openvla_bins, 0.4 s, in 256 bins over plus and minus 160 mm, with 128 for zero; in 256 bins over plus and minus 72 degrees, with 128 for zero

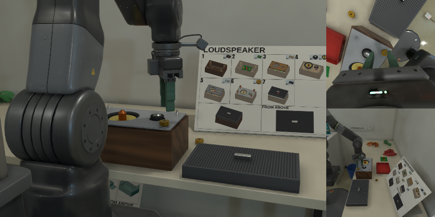R 11 -11 896, 2 96 27, 25 25 -93, 38. Base. Camera 381, -1 -97 -26

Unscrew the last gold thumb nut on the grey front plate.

122 130 118 128 134 130 89 128 128 128
